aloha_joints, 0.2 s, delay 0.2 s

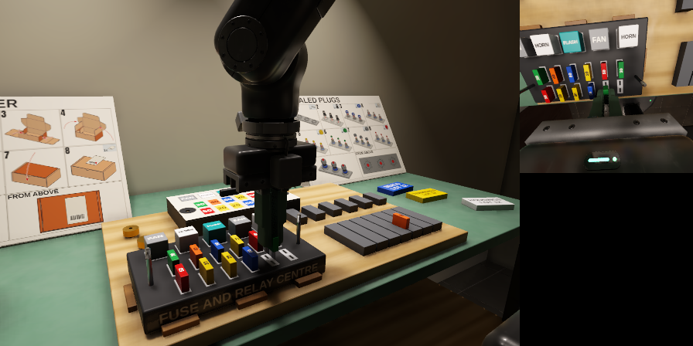R joints -42 35 108 0 38 44, 389 210 89, 0 0 -100, -3 -100 0, 8. Torso joints 466. Camera 71 415 270, 83 -50 -25, -51 -86 0
[-0.736, 0.606, 1.879, -0.001, 0.658, 0.765, 0.07, 0.466]

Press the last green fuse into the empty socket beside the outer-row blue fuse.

[-0.736, 0.668, 1.886, -0.001, 0.590, 0.765, 0.00, 0.466]
